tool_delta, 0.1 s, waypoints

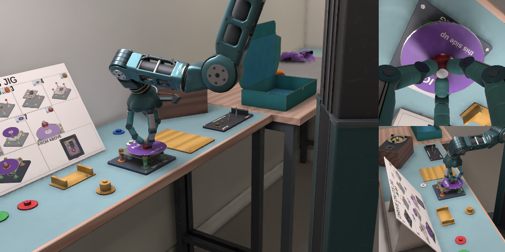R -139 468 1256, 0 100 -1, -55 -1 -83, 15, tips 0 -15 151, 14 8 152, -14 8 152. Base. Camera 543, -1 32 95, 100 3 0

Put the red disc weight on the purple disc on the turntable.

R500500498500500500541t500476501i519511500m481511500 B500500499
